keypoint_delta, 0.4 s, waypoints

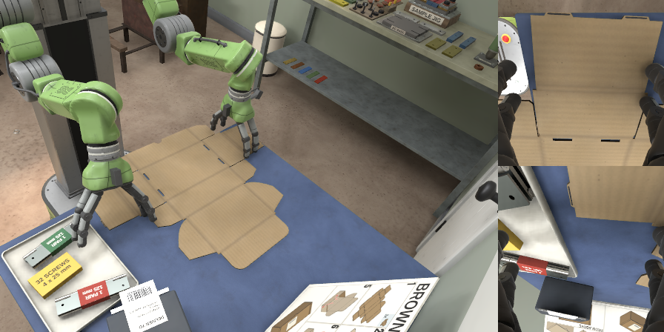R -181 665 437, 17 86 -48, 77 19 61, 126, tips 18 -76 146, 18 75 145, -18 76 146, -18 -76 146. L 64 686 786, 3 100 2, 70 -1 -72, 122, tips 19 69 147, 18 -69 146, -18 -72 146, -18 72 146. Base. Camera 700, 11 71 70, 99 -16 0

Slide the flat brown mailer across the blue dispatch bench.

R499501502503499502495500497t500500500i500502500m500500500r500500500 L498501502496500506502498498i500500500m500503500r500498501 B500500500
